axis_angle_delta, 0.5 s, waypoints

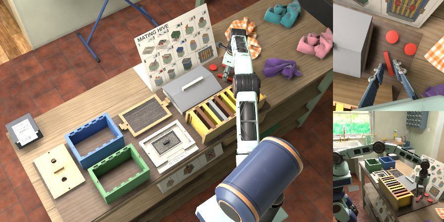R 582 -401 912, 0 1 -100, 52 -85 0, 32. Base. Camera -152 502 2403, 42 -30 -86, -56 -83 2

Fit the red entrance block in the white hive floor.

position: -0.1 -0.1 -1.5
